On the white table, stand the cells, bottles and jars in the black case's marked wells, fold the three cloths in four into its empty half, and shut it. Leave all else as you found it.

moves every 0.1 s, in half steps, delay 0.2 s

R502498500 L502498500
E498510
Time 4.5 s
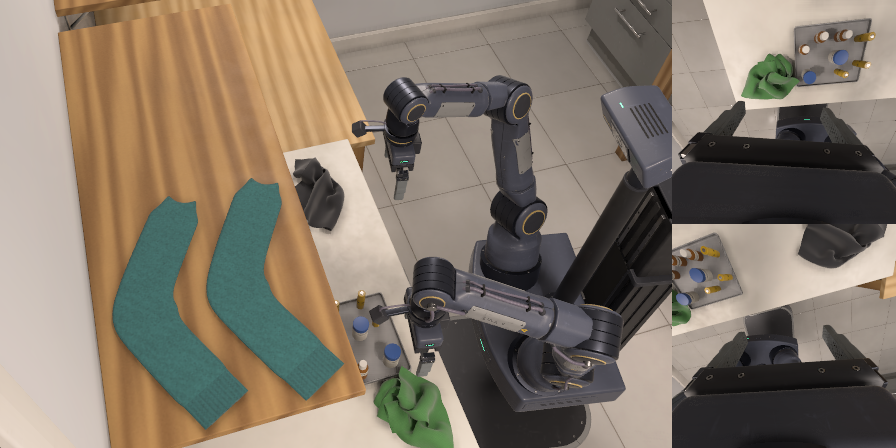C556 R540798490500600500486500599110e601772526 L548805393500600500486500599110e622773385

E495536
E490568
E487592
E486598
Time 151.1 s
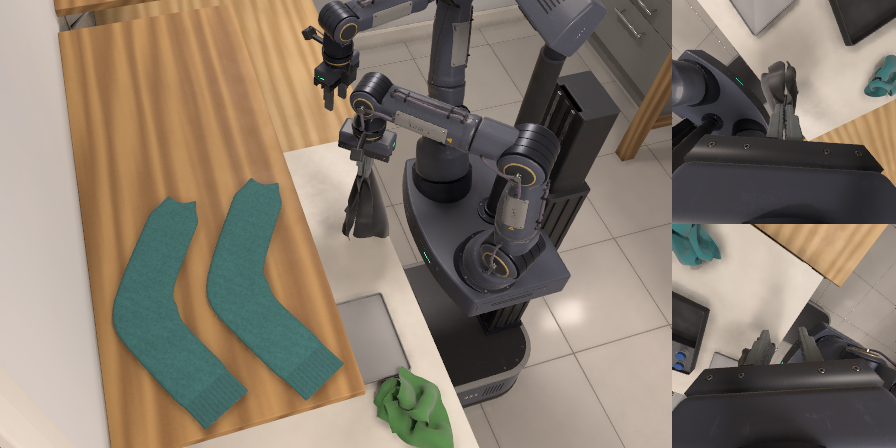C556 R506795545500600500558500581040e572740586 L523793489500600500407500536003e593736455

R493504521502470501500 L497488503
R492506518500470500505 L497490503
R492506516500468500500 L497490503
R492504516499468502506 L499490504
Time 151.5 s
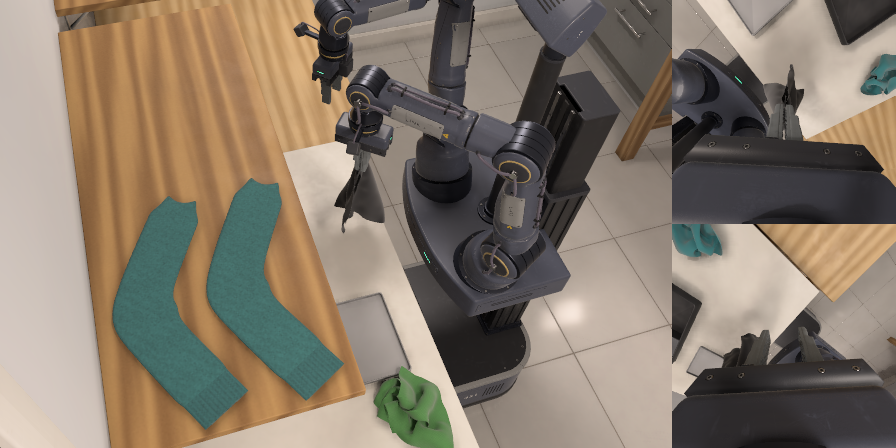C556 R504796550500600500540500591040e573740586 L521790490500600500407500536003e592736456

R494504517499470502500 L499490504
R494506519500470500500 L497490503
R494506519502470501500 L497490501
R492506516502468501503 L497490501
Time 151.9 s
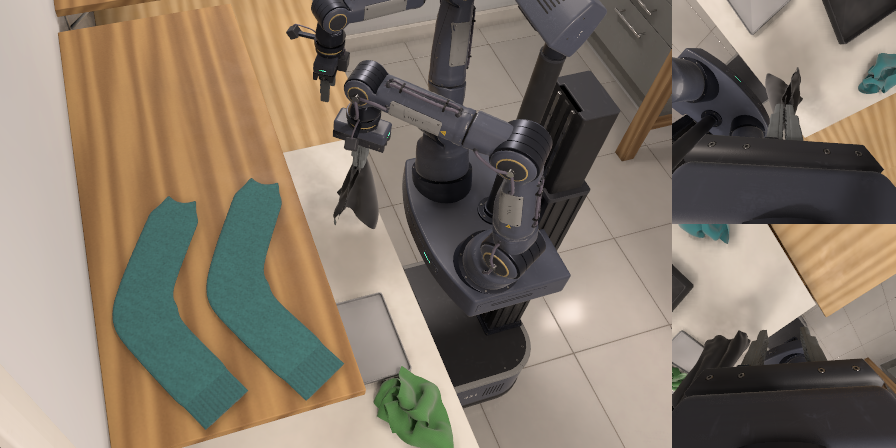C556 R502798554500600500518500598046e573740586 L520788491500600500407500536003e591736457

R495504515500472500500 L499492502
R495504515500476500500 L499492502
R496502511500480500500 L499492502
R497502509500482500500 L499494502
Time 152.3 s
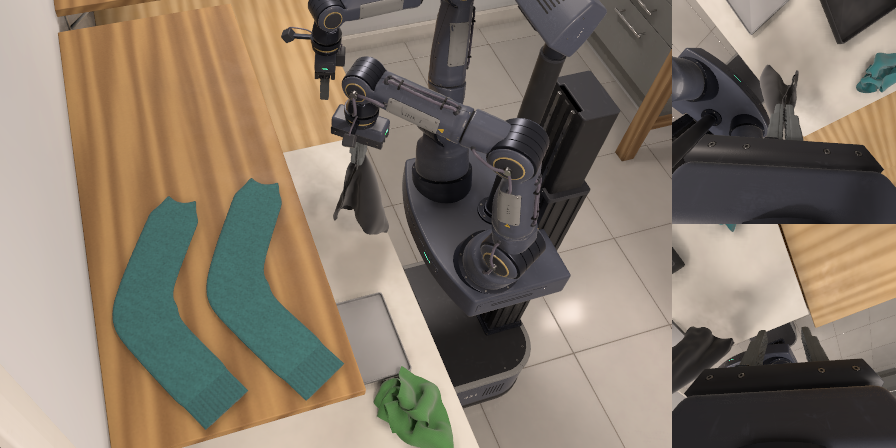C556 R500799557500600500497500600049e573740586 L519787491500600500407500536003e590736458

R498502506500486500500 L500496500
R501500504502490501500 L502496501
hold
hold
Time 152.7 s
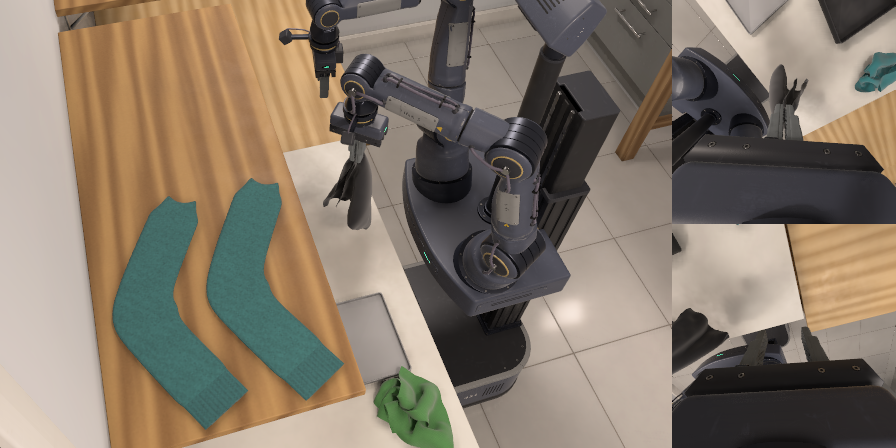C556 R499800559500600500486500599049e572740585 L519786492500600500407500536003e589736459

R503498499
hold
hold
hold
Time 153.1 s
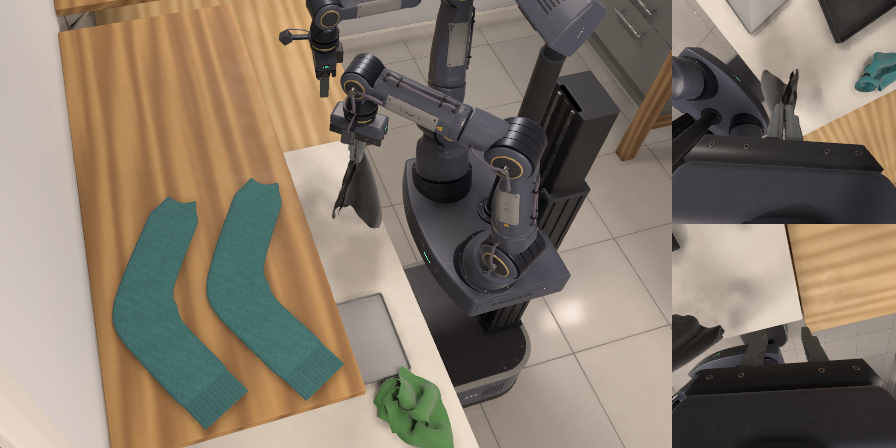C556 R499799559500600501485499599049e572740585 L519786492500600500407500536003e589736459

hold
hold
hold
hold
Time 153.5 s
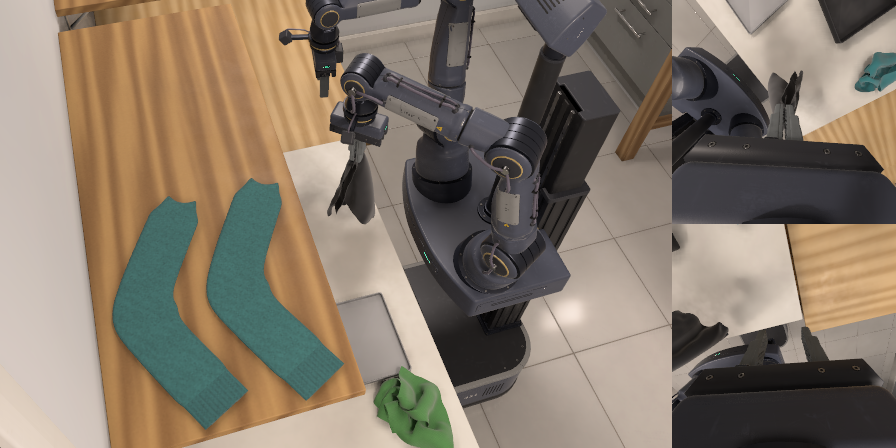C556 R499799559500600501485499599049e572740585 L519786492500600500407500536003e589736459

hold
hold
hold
hold
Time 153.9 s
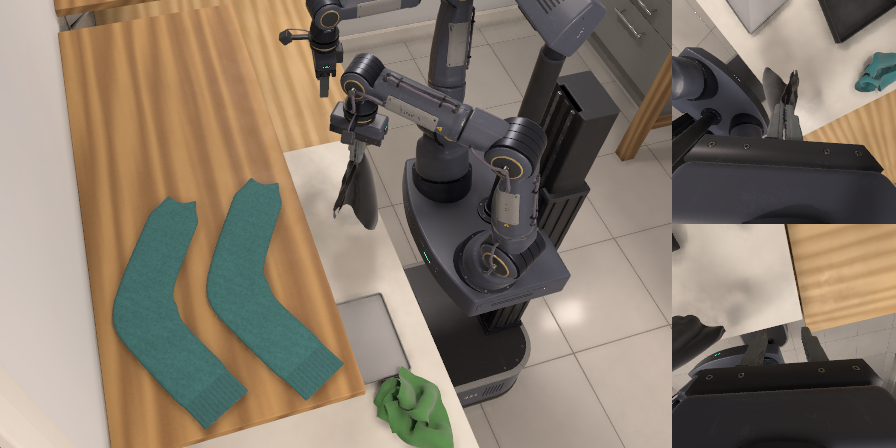C556 R499799559500600501485499599049e572740585 L519786492500600500407500536003e589736459

hold
hold
hold
hold
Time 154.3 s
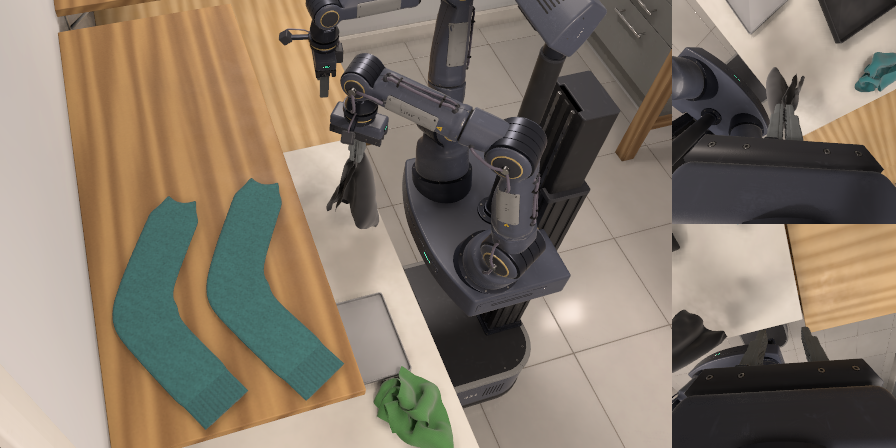C556 R499799559500600501485499599049e572740585 L519786492500600500407500536003e589736459

hold
hold
hold
hold
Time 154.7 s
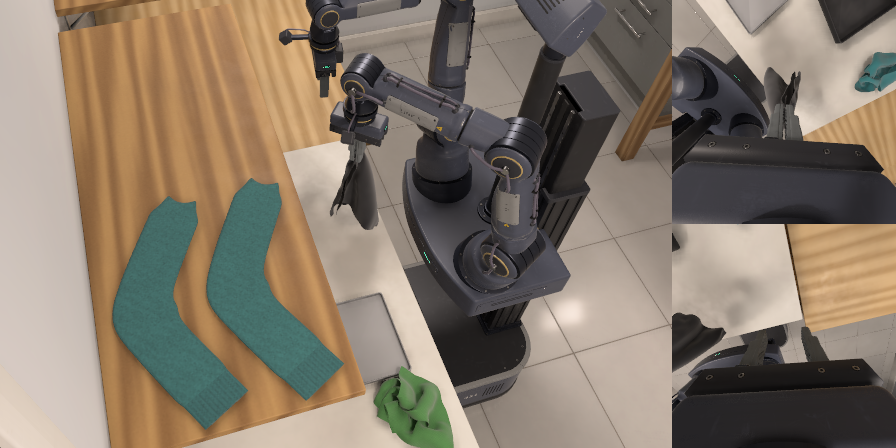C556 R499799559500600501485499599049e572740585 L519786492500600500407500536003e589736459

hold
hold
hold
hold
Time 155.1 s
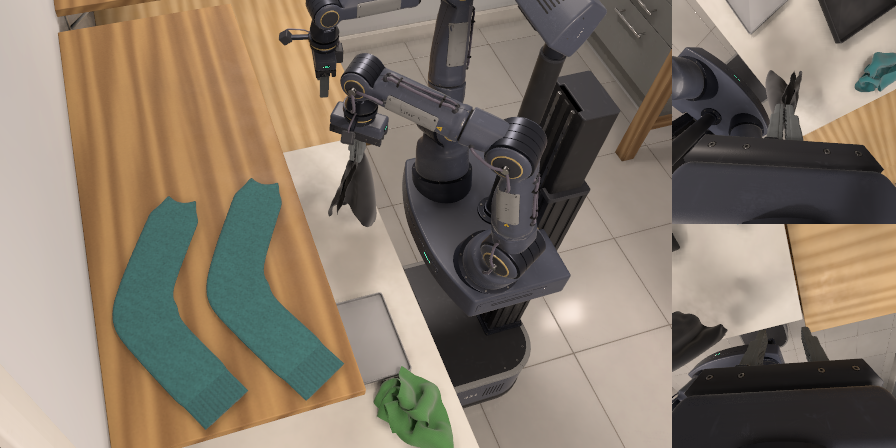C556 R499799559500600501485499599049e572740585 L519786492500600500407500536003e589736459

hold
hold
hold
hold
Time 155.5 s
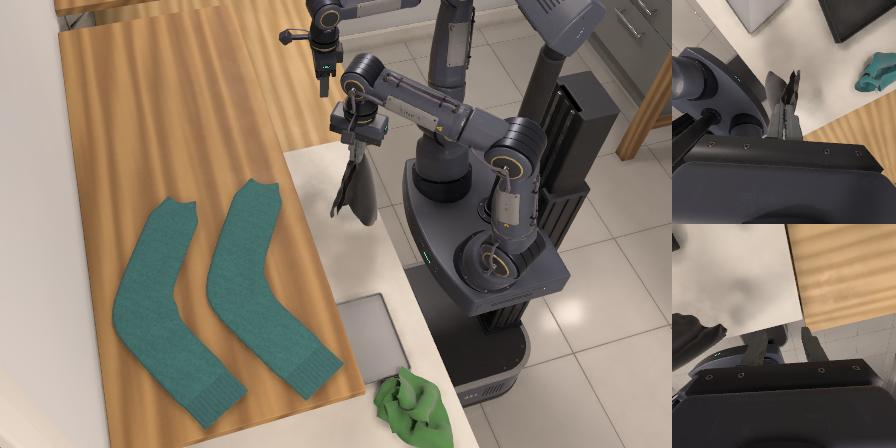C556 R499799559500600501485499599049e572740585 L519786492500600500407500536003e589736459

hold
hold
hold
hold
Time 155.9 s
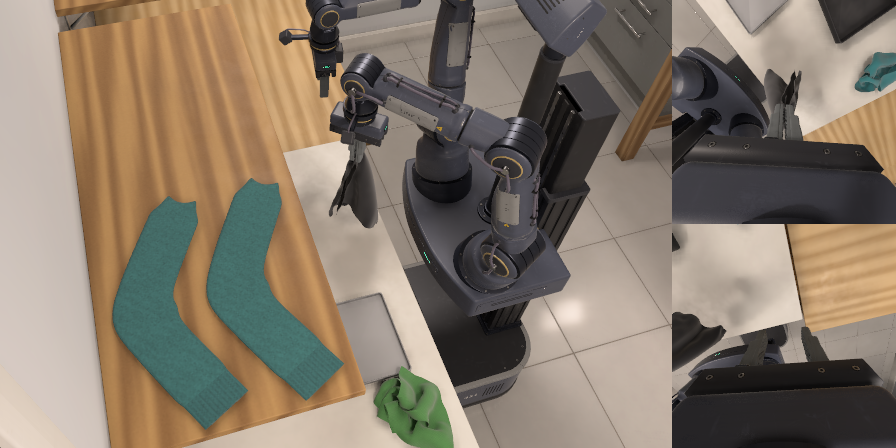C556 R499799559500600501485499599049e572740585 L519786492500600500407500536003e589736459

hold
hold
hold
hold
